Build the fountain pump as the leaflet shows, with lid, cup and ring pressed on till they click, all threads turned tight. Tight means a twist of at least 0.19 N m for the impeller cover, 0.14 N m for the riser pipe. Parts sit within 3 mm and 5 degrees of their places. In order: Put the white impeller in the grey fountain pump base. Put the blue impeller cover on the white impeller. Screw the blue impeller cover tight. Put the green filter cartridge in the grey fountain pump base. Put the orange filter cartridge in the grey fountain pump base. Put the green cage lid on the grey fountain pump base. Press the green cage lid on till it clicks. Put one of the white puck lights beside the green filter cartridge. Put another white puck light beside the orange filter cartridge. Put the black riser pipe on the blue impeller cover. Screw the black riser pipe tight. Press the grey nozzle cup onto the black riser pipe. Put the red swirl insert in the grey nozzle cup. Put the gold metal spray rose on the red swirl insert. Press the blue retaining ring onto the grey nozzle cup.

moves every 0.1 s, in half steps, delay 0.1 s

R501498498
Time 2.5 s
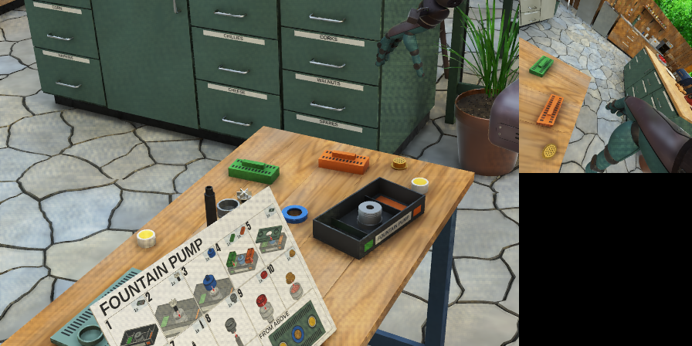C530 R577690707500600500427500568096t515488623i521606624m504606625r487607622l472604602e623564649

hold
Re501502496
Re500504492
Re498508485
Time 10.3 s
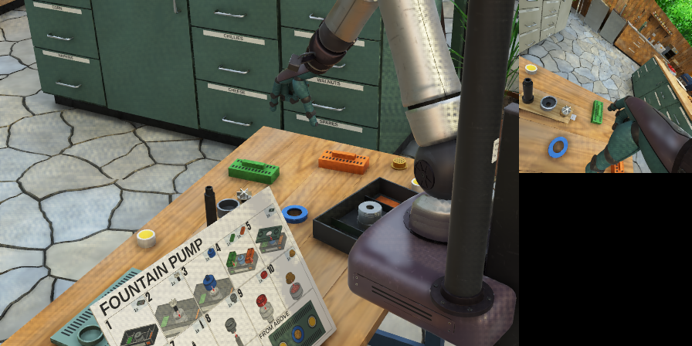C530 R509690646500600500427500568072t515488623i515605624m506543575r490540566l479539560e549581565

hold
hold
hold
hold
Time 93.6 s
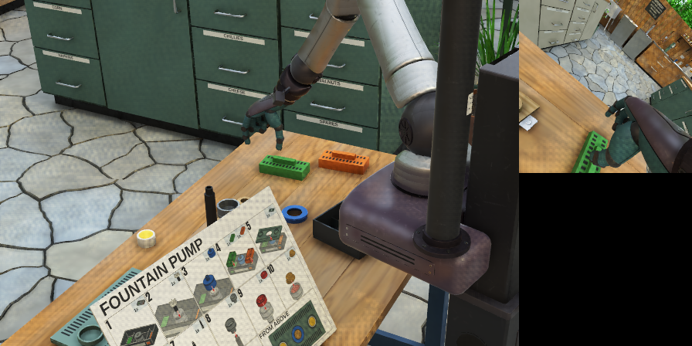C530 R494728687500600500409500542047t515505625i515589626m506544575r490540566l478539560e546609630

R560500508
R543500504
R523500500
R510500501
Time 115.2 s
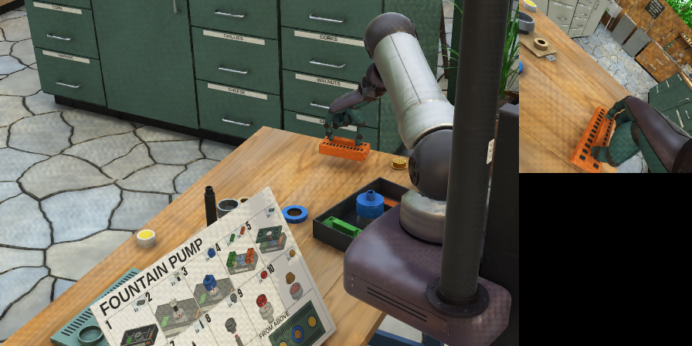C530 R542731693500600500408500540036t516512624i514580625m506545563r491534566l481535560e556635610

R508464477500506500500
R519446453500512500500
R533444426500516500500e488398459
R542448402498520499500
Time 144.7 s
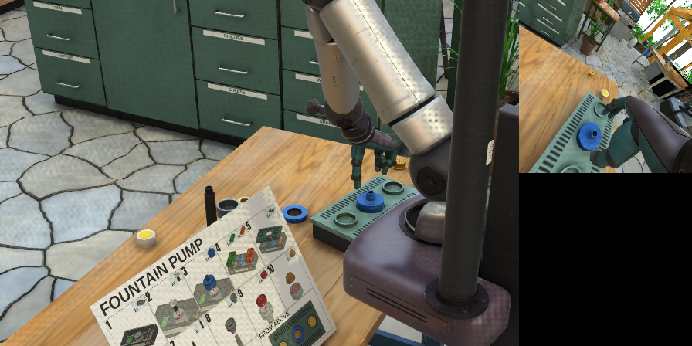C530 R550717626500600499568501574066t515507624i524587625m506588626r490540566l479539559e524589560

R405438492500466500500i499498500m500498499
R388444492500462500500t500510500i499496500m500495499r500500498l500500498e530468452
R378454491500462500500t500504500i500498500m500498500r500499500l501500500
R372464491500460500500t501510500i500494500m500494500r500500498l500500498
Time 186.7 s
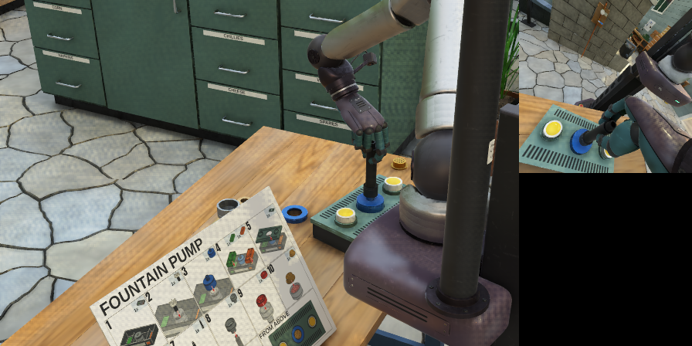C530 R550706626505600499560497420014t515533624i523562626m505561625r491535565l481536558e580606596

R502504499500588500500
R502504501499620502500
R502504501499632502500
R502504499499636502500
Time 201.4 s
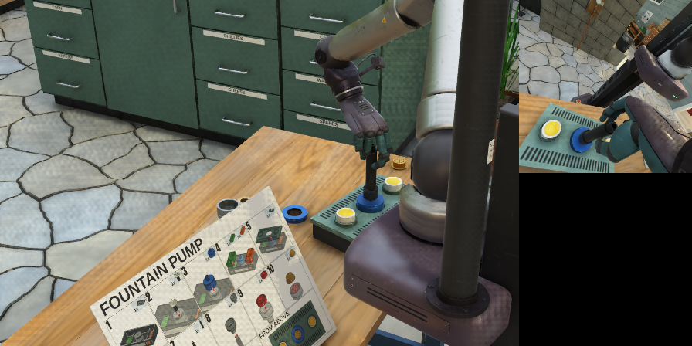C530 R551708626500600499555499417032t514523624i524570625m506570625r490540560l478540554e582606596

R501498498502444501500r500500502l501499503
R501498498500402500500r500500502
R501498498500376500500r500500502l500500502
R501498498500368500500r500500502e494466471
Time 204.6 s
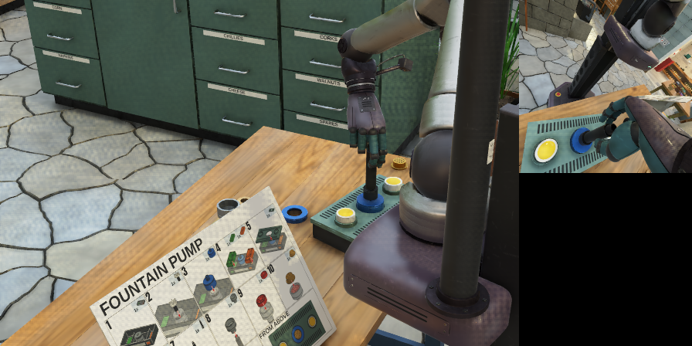C530 R551707626499600500521500402030t515524624i524569625m506569625r490540566l478539559e589607595

R496498501501422498500
hold
R498500499500488500500
hold
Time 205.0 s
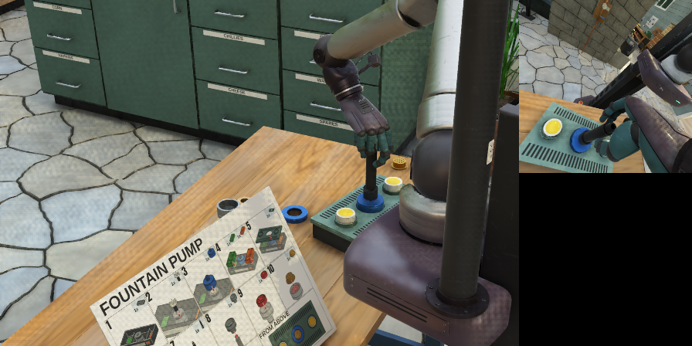C530 R551707626500600500561500420030t515524624i524569625m506569625r490540566l478539559e583606596

hold
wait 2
Rt500504500i500495500m500495500
hold
Rt500504500i500495500m500495500
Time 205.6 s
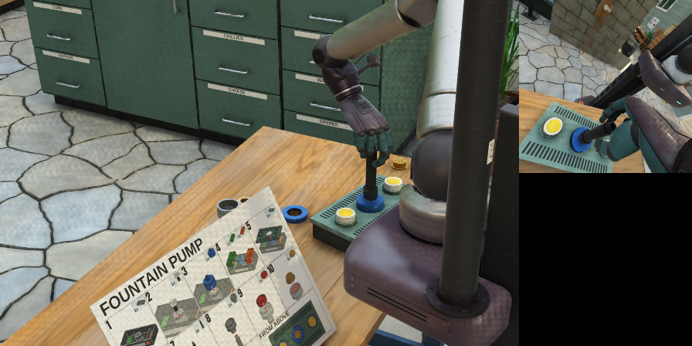C530 R551707626500600500561500421026t515526624i524567625m506567625r490540566l478539559e583606596

Rt500504500i500495500m500495500
Ri500495500m500495500
Rt500503500i500494500m500495500
Ri499498499m500498499
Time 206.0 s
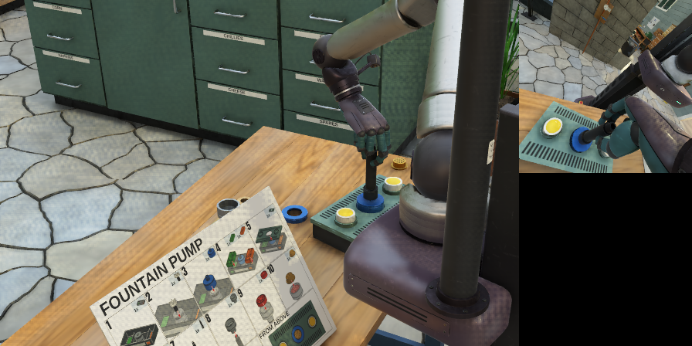C530 R551707626500600500561500421017t515529624i524562626m506562626r490540566l478539559e583606596

Rt501514495i498493497m499493496r500500498l501501499
Rt502525491i497488495m499488494r500500497l501501497
Rt503529488i497485494m499486493
R501498498500516500500r500500497l501500497
R501502496500558500500i498484494m500485493r500500497l500500498
R501506496500598500500l500500498e539516501
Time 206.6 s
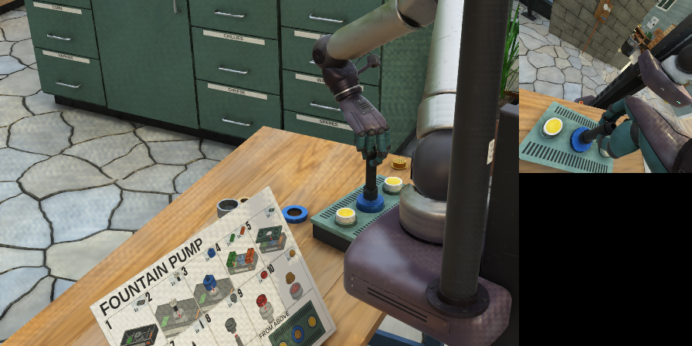C530 R551707626500600500560500420014t515532624i523561625m506561625r490540563l479540556e583606596

R501506498502624501500r500500497l500500498
R501504498500632500500
R501504498500636500500t504528488i497486495r500501497l500501498
R501504498499636502500
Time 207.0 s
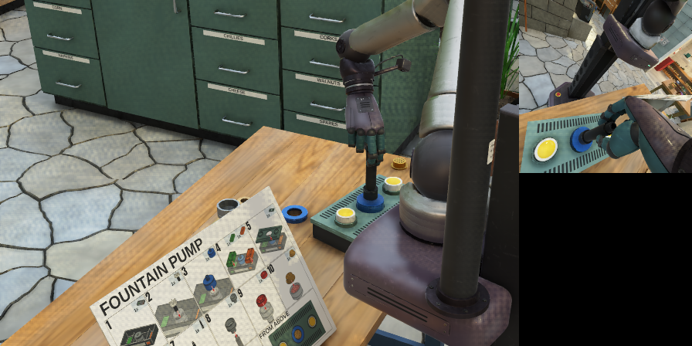C530 R551707626500600500501500400014t515532624i525560625m507561625r490540559l479540554e590608595

R501504498501636502500
R501504498501636502500r500501499l500501499
R501504498500638500500
R501504498500638500500
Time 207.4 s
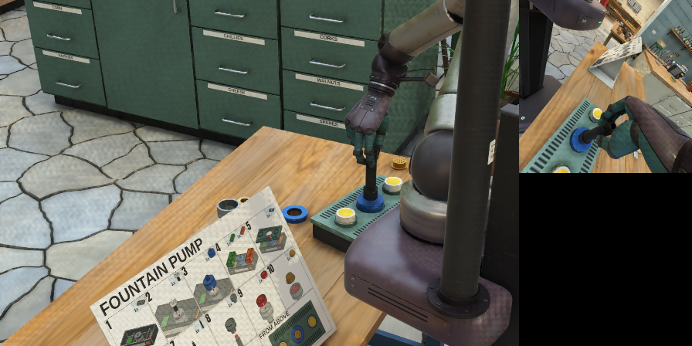C530 R551707626500600500430500429014t515532624i525560625m507561625r490541557l478541552e600603587

R499504498500638500500r499501499l500501499
R499504498502636501500
R499504498502636501500
R499504498502636501500
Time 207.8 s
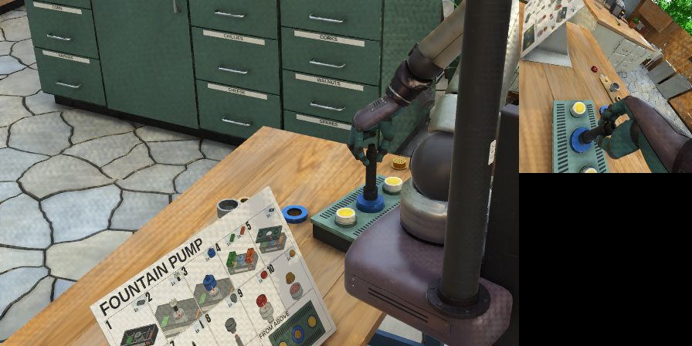C530 R551707626500600500400500500014t515531624i525559625m507560625r490542556l478542551e604593574

R501504498500638500500
R501504498500638500500t505530487i497488495m498488494
R501504498500636500500
R501504498500636500500e482498514
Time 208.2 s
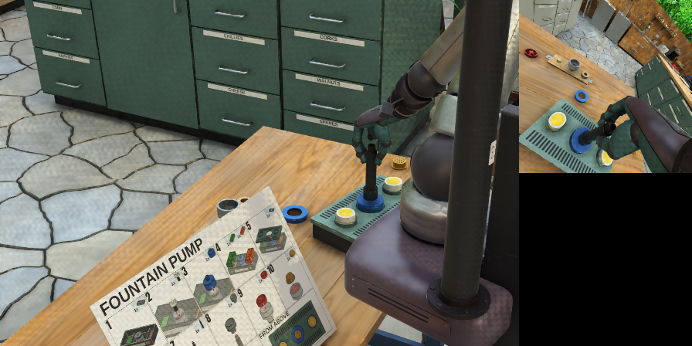C530 R551708626500600500430500572014t514530624i524558625m507559624r489542556l478542551e603587565

R501504498501636498500
R501504498501636498500e445510557
R499504498501636498500
R499504498501636498500e434528579
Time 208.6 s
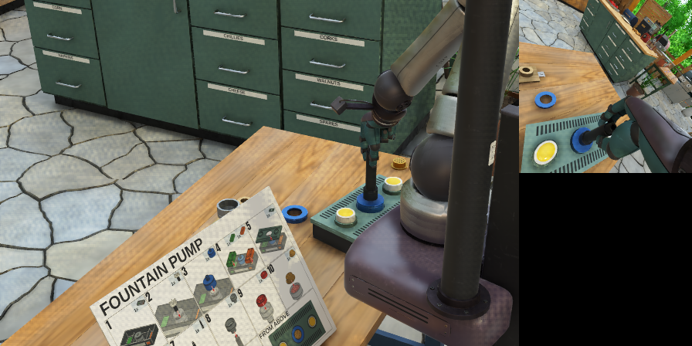C530 R551708626499600500502500600014t515531623i524559625m505559624r489542556l478542551e597586568

R499504498499636498500
R499504498499636498500
R499504498499636498500e447550577
R499504498499636498500
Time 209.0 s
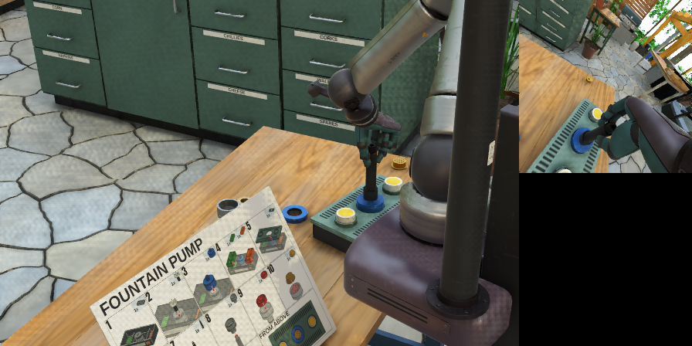C530 R551708626499600500573500568014t514531623i524559625m505560624r489542556l478542551e586591580

R499504498498636499500
R499504498498636499500
R499504498498636499500
R501504498498636499500t506529489i497486495
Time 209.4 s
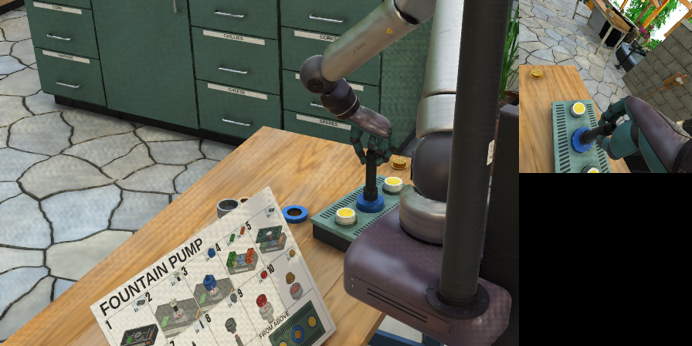C530 R551708626500600501600500496013t514532623i524560625m505560625r489542556l478542551e580599590

R501504498500636500500e518544532
R501504498500620500500
R501504498500580500500
hold
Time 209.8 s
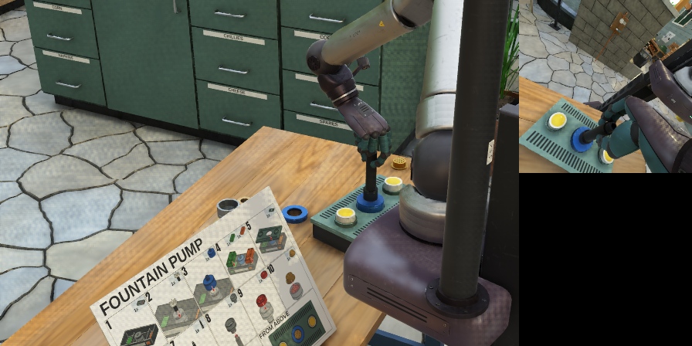C530 R551708626500600501568500427013t516532624i524561625m505560625r489542556l478542551e581606596

hold
hold
R501502498499500502500
hold
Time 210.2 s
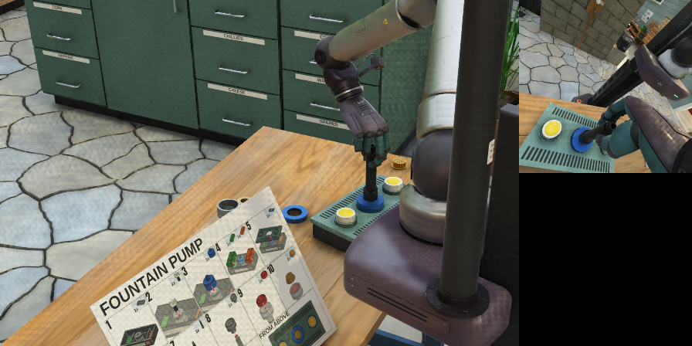C530 R551708626501600500555500416013t516532624i524561625m505560625r489542556l478542551e583607596

hold
R501504498t503525490i497486495m500489496
Rt501511497i499494498m500495498
Rt500499500i500501500m500501500
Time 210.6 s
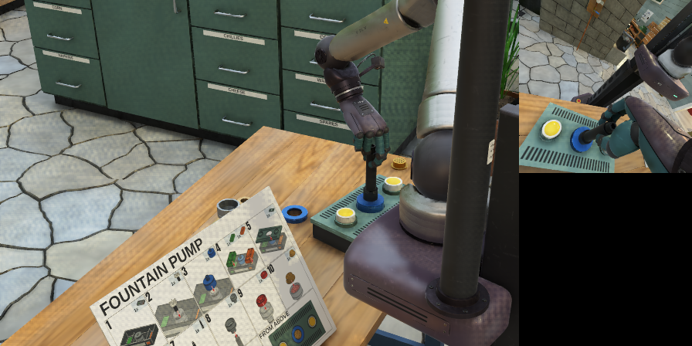C530 R551708626500600500555500416014t516532624i524561625m505560625r489542556l478542551e583607596

Rt500497500i500503500m500503500
Rt500496500i500505500m500505500
Rt500493500i500508500m500508500r500500503l501498502
Rt499495500i500506500r500499504l500499502
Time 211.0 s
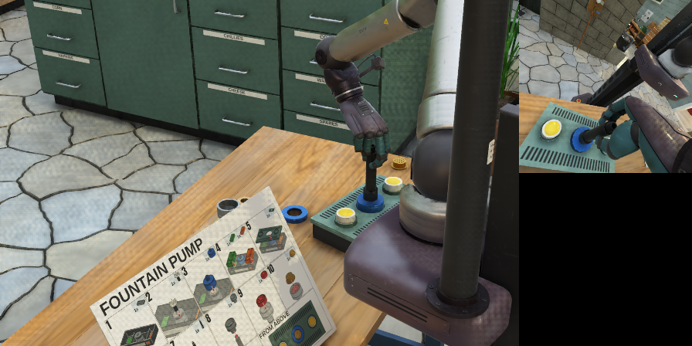C530 R551709626500600500555500416020t516529624i524564625m505563625r489542556l478542551e583607596

Ri500503500m501504500r501497504l500499504
R501498498500498500500r500499505l500499503
R501498498500464500500r500499505l501498504
R501498498500422500500r500500504l501498503
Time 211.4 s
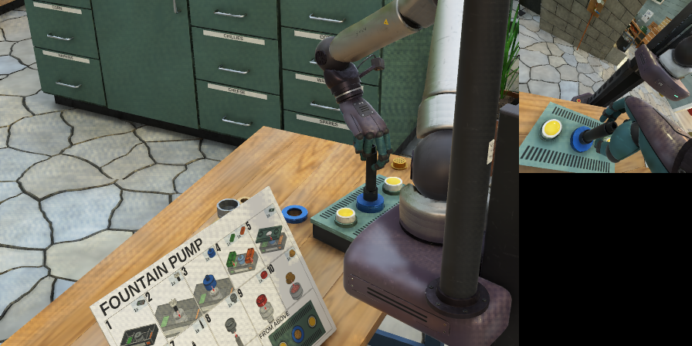C530 R551709626500600500555500417031t515524624i524570625m506570625r490540561l478541555e583607596

R501498498500386500500l501499504
R501498498500370500500r500500502l500500502
R501496498500366500500
R499496498502366499500l500500501
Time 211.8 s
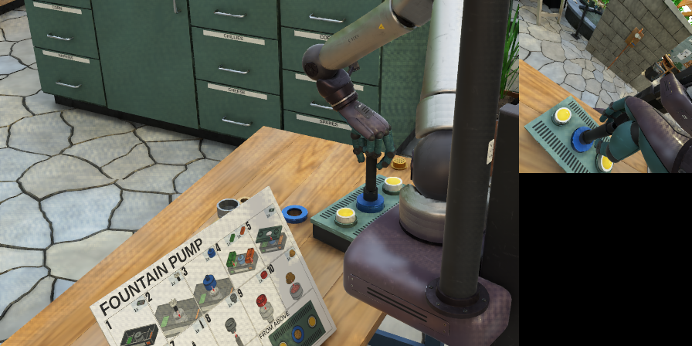C530 R551709626500600500591500458031t515524624i524570625m506570625r490540565l479539559e580603594

R501498498502366499500
R499498498501366498500e532454447
R501498496500366500500
R499498496500364500500
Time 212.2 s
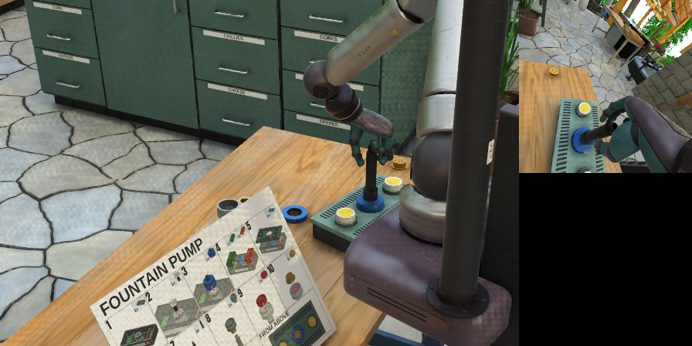C530 R551708626500600500594500535031t515524624i524569625m506570625r490540566l478539560e582595586

R501498496500364500500e558458425
R499498496500364500500
R501498496500366500500e570476426
R501498496502366501500
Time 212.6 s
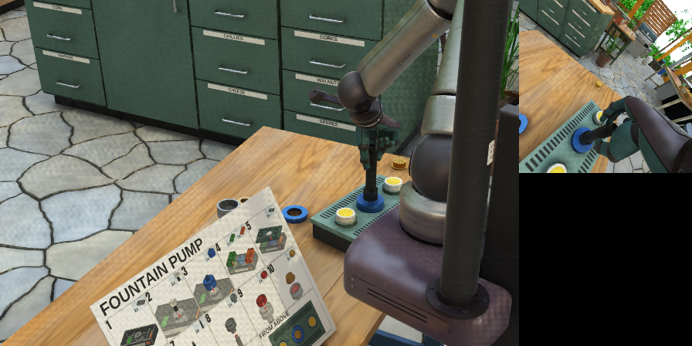C530 R551708626500600500540500591031t515524624i524569625m506570625r490540566l478539560e591588575

R503498497501366502500
R503498497501366502500
R504496499500366500500
R504496501500366500500e515512506
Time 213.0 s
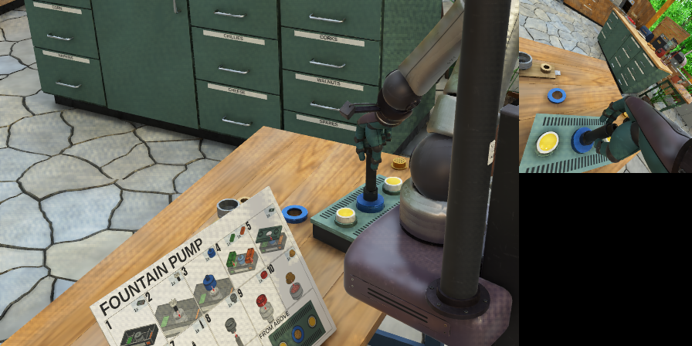C530 R550708626500600500463500593031t515524624i524569625m506570625r490540566l478539560e601586565

R506498502499366502500e510522530
R506498502499366502500
R506500502499366502500
R504500501500366500500
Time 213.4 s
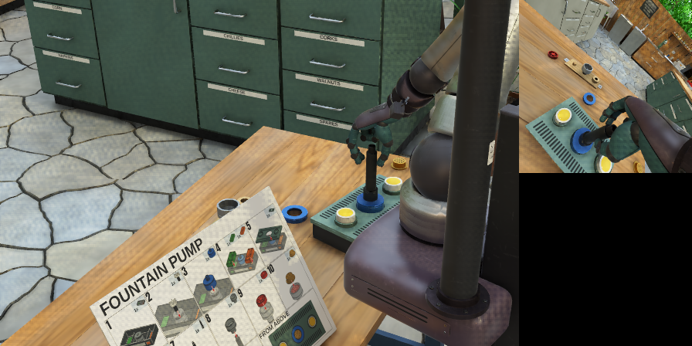C530 R550708626500600501408500539031t515524624i524569625m506570625r490540566l478539560e603589568

R504500501498366499500
R504498501498366499500
R502498501498366499500
R501498502498366499500
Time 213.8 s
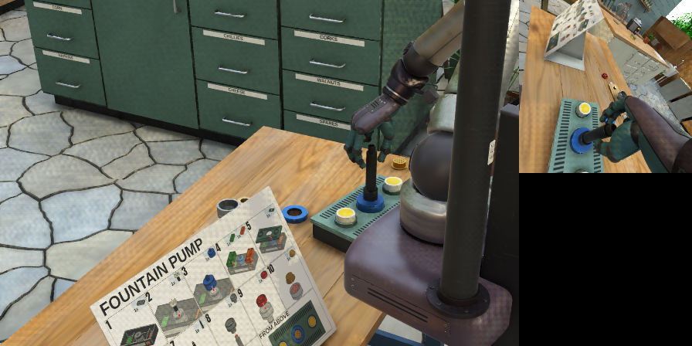C530 R551708625500600501408500461031t515524624i524569625m506570625r490540566l478539560e603598580

R499498502500366500500
R499498502501366498500
R498498501501366498500
R498498501501366498500
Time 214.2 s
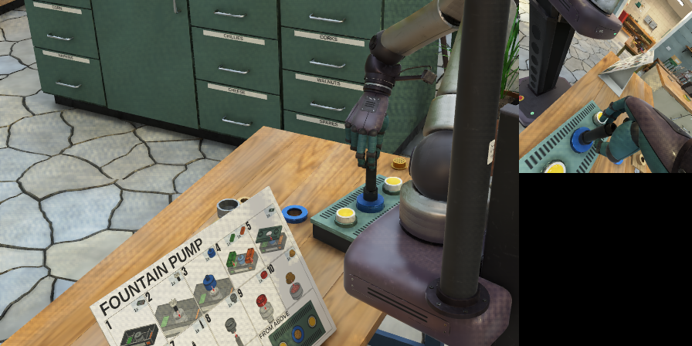C530 R551708626499600500463500407031t515524624i524569625m506570625r490540566l478539560e596606591

R496498501499366498500
R496498499498368499500
R496498499500400500500
R496498499500444500500
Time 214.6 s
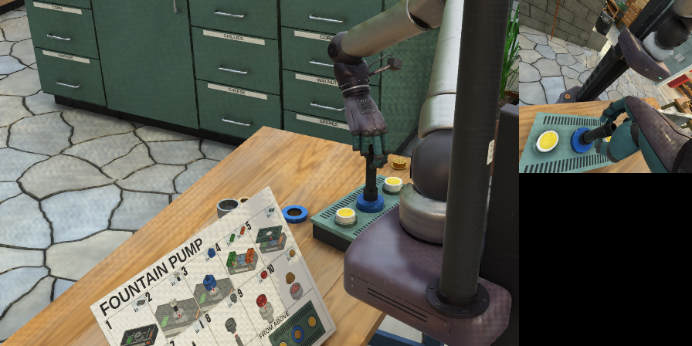C530 R551708626500600500540500408031t515524624i524569625m506570625r490540566l478539560e586608596

R498498499
hold
hold
hold
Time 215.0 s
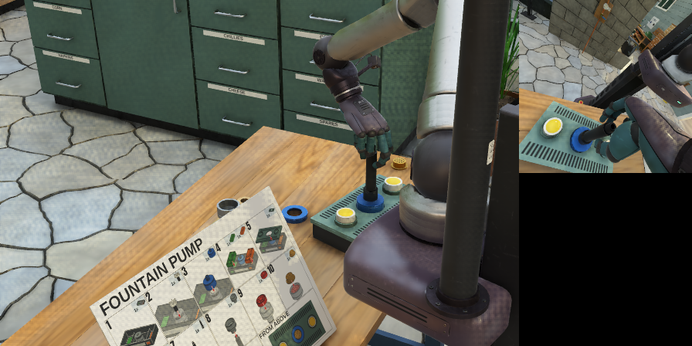C530 R551708626500600500561500421031t515524624i524569625m506570625r490540566l478539560e583607596

hold
Rt500504500i500495500m500496500
hold
Ri500495500m500496501
Rt500503501i500495500m500496501
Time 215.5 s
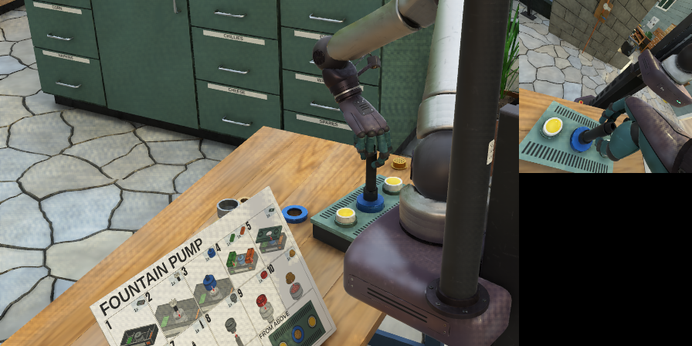C530 R551708626500600500561500421024t515527624i524565625m506566625r490540566l478539560e583607596

Ri500495500m500495500
Rt500503501i500494500m500494500
Rt500505500i499500500m500494500
Rt500502499i499498499m500499499
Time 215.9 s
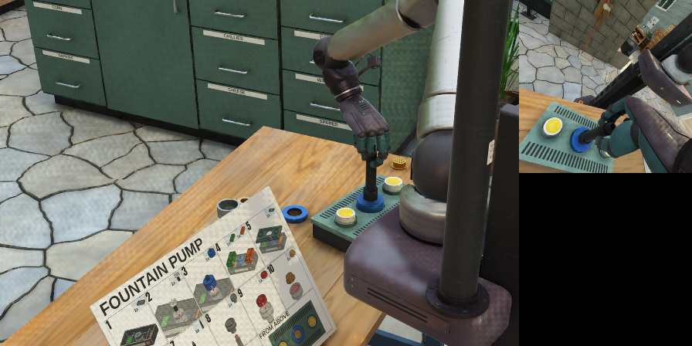C530 R551708626500600499561500421018t515529625i524562626m506562626r490540566l478539560e583607596

Rt501512497i499493498m500495497r500500499l501501499
Rt502522492i498486495m499490494r500500497l501500497
Rt502527489i497484494m499486493
Rt502527489r500500497l501500497
R501500498500516500500i497484494r500500497l501500497
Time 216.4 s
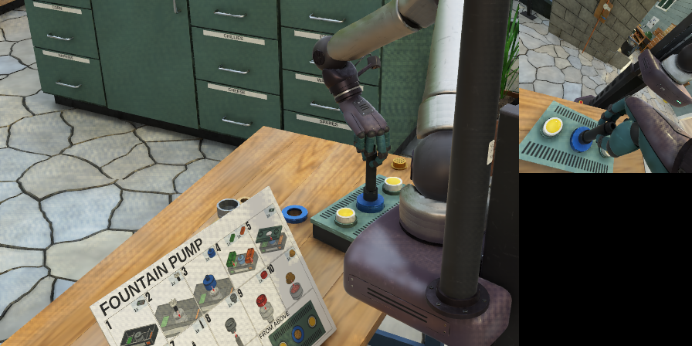C530 R551708626500600500561500421014t515532624i524561626m506561625r490540564l479539557e583607596

R501504498500556500500t503527489i498483494m499486494
R501506498502596501500t503528489r500500497l500500498
R501506498502622501500t504529487i497483493m500485493r500500497l500500498
R501504498500632500500l500501498
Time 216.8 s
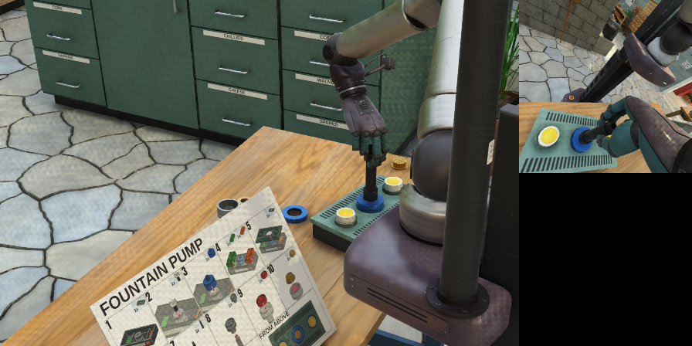C530 R551708626500600500530500405013t514532624i525560625m505560625r490540560l479539554e585608596

R501504498500636500500t505530487r500501497l500501498
R501504498499638502500
R501504498499638502500
R501504498499638502500t507531487i496485494r500501499l500501499
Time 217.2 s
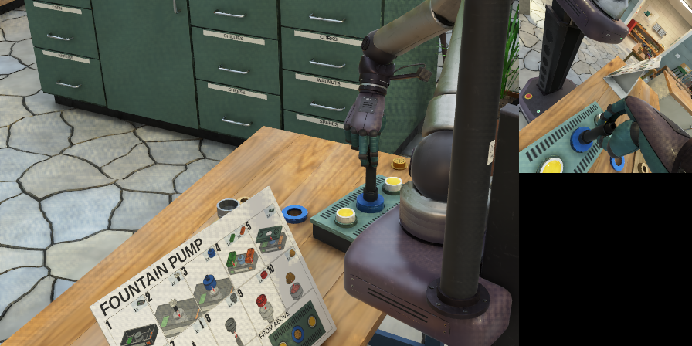C530 R551708626500600500454500411013t513532624i525559625m507561625r490541557l479540552e594606592

R500504500500638500500
R500504500500638500500
R501504498500638500500t507531487r499502499l500501500
R501504498501638502500
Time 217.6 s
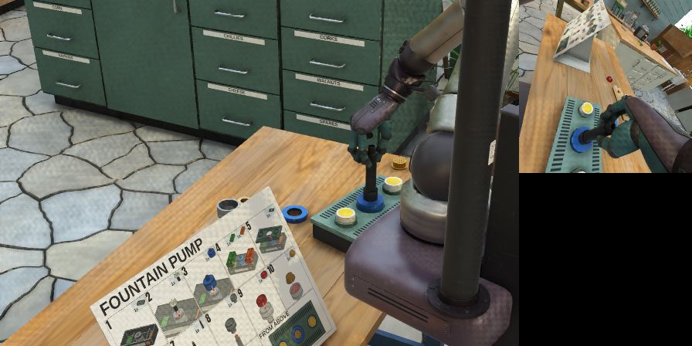C530 R551708626500600500404500471013t514531624i526559625m508560625r490541557l478541551e602598581

R501504498502636501500
R501504498500636500500
R499504498500636500500
R501504498500638500500
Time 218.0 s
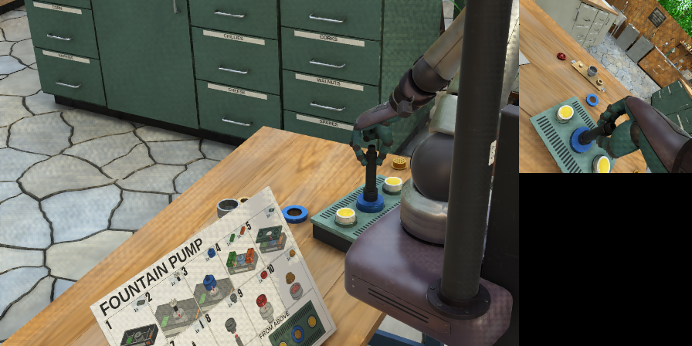C530 R551708626500600500412500547013t514531624i526558625m508560625r490543556l478542551e604590569

R501504498500638500500t508532487
R501504498500638500500
R499504498500636500500e465506542
R499504498500636500500
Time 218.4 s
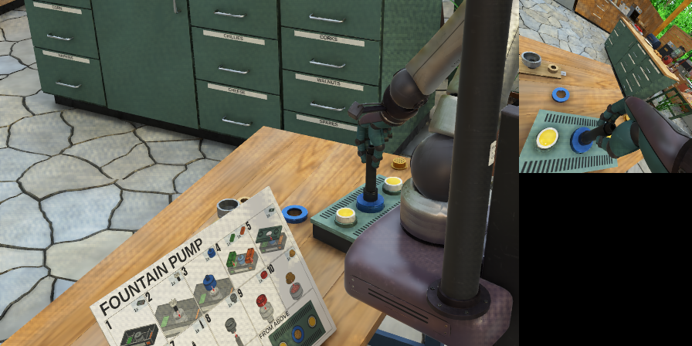C530 R551708626499600500473500596013t514531624i526558625m507560625r490543556l478542551e603587565

R499504498501636498500e434520573
R499504498501636498500
R499504498499636498500t509533486i495486495
R498504499498636499500e438546582
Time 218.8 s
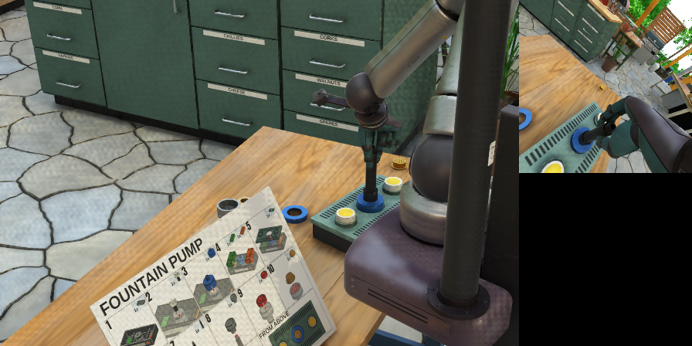C530 R551708626499600501550500587013t514531624i526558625m507560625r490543556l478542551e593589575

R498504499498638499500
R498504499498638499500
R498504499499636498500
R498504499499636498500e477554554
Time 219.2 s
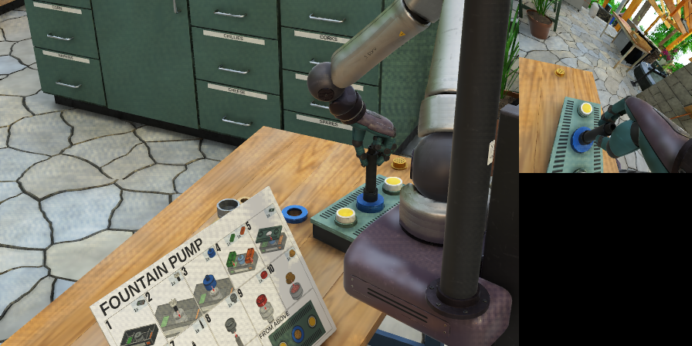C530 R551709626499600500597501525014t516531624i524559626m507560625r490543556l478542551e584596587

R498504499500636500500
R500504500500636500500
R500504500500636500500
R499504502500620500500
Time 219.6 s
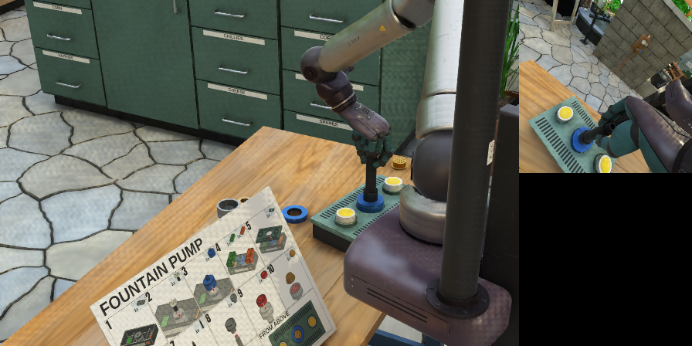C530 R551709626500600500586500449014t516531624i524560626m507560625r490543556l478542551e581604594

R500504500499580502500
R500504500499540502500
hold
R499504498
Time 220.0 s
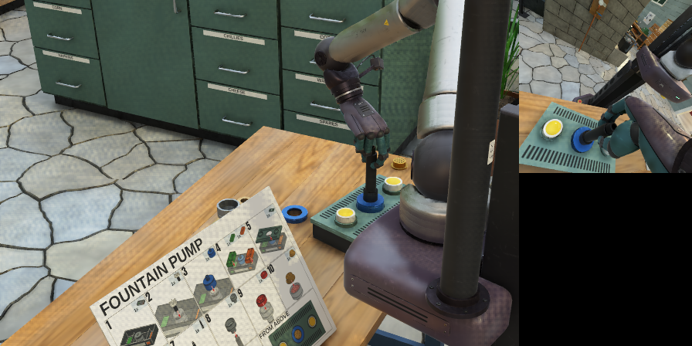C530 R551709626500600500556500417014t511532624i524559626m508562625r490543556l478542551e583607597

Rt514531486i497484493m497483492
hold
hold
R499504498500502500500t509519494i498490497m501491497
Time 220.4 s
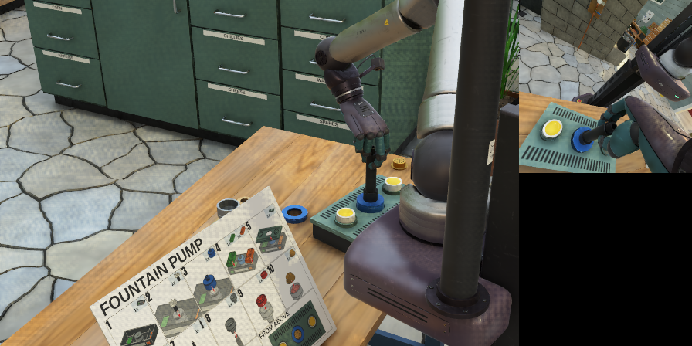C530 R551709626500600500556500417012t512533624i525559625m504560625r490543556l478542551e583608597

Rt501503500i499498500m502499500
Rt499498500i499501500m502503500
Rt500496500i499503500m501505500
Rt501492500i499509500m501509500r500499501l500499501
Rt503488500i500513499m500513500r500499502l500500503
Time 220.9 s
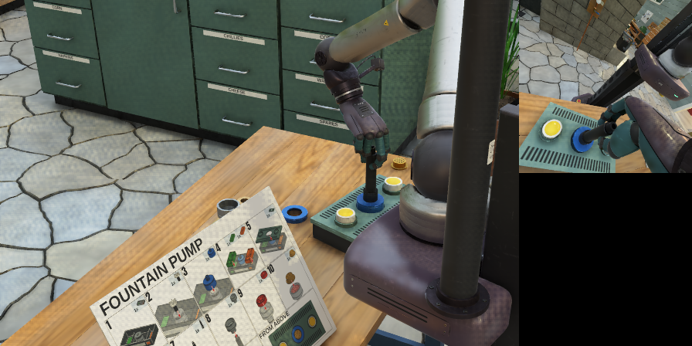C530 R551709626500600500555499416018t511530624i525562626m506563625r490543556l478542551e583608597

Rt503492500i499512499m500507500r500498506l501498505
Rt503497500i499505499r500499504l500499503
Ri499500500m500499500r501497504l501498505
Rr500498503
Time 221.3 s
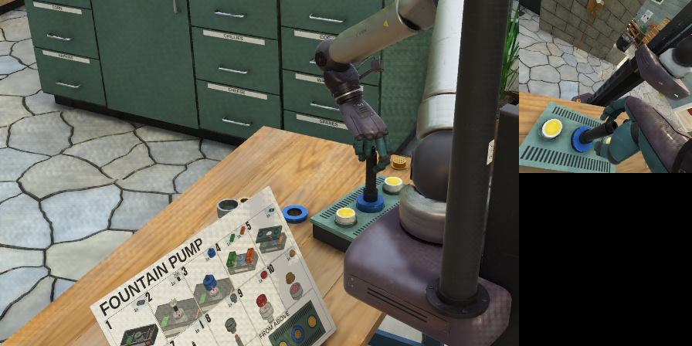C530 R551709626500600500555500416039t514520624i524574625m506573625r490541561l478540555e583608597

R501498498505492495500r500499503l501499503
R499498496515476483500
R496498493525460470500r500501501l500500501
R495498488533450464500r500501501
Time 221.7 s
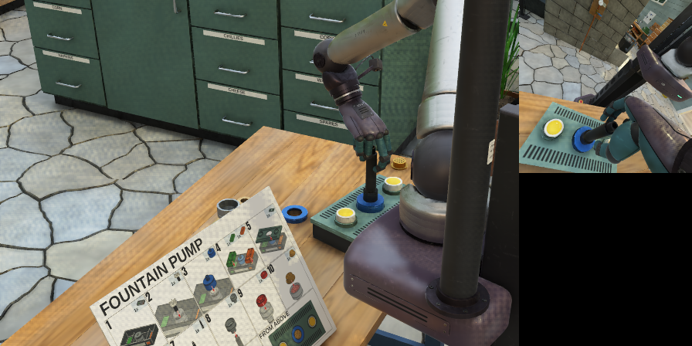C530 R551709626503600503559500419037t515521624i523573625m506573625r490539564l479539559e582607597

R495500488537446463500r500501501e434470484
R497500489541444466500r500501502e439472481
R499500489544444469500r500500501e441474481
R499500489547444472500
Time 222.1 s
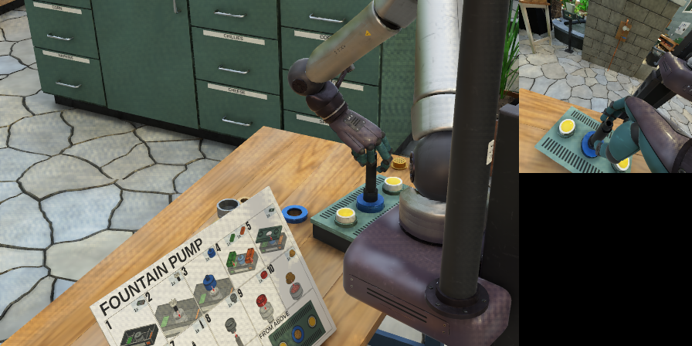C530 R551709626519594527580500441037t515521624i523573625m506573625r490540565l478539559e571601594

R499502487548446476500
R501502488551446481500
R505502489552446485500
R507504490553444490500
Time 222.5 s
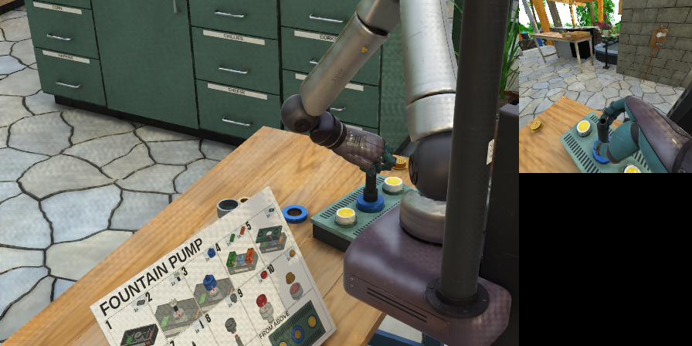C530 R551709625519579558595500469037t515521624i523573625m506573625r490540566l478539560e561598591

R505504491545450494500e457522511
R502504494530468498500
hold
R501500498
